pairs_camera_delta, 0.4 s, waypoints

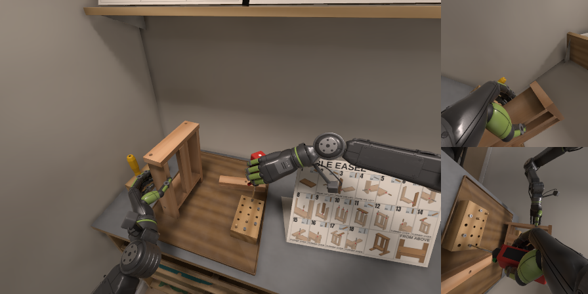R 124 88 583, -32 18 93, -85 38 -37, 36, tips 15 22 124, 21 73 125, 4 72 125, -13 71 122, -27 69 109. L -189 93 550, 40 -57 72, 92 26 -31, 53, tips 15 -12 124, 21 -80 125, 4 -81 125, -13 -81 122, -27 -76 109. Base. Head -13 38. Camera 636, 0 -79 -61

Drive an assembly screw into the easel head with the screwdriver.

R: position x=+0 y=-1 z=+2 rotation rx=+0.0 ry=-0.1 rz=+0.2 grip=-15 thumb thumb_x=+0 thumb_y=+39 thumb_z=-16 index index_x=+0 index_y=-25 index_z=-7 middle middle_x=+0 middle_y=-12 middle_z=-4 ring ring_x=+1 ring_y=-5 ring_z=-1 little little_x=+0 little_y=-2 little_z=+0 | L: position x=+0 y=+1 z=+1 rotation rx=-0.2 ry=+0.3 rz=+0.0 grip=-15 thumb thumb_x=+4 thumb_y=-53 thumb_z=-20 index index_x=+0 index_y=+31 index_z=-7 middle middle_x=+0 middle_y=+17 middle_z=-4 ring ring_x=+0 ring_y=+8 ring_z=-1 little little_x=+0 little_y=+0 little_z=+0 | base forward=+0 left=+0 turn_left=+0.0
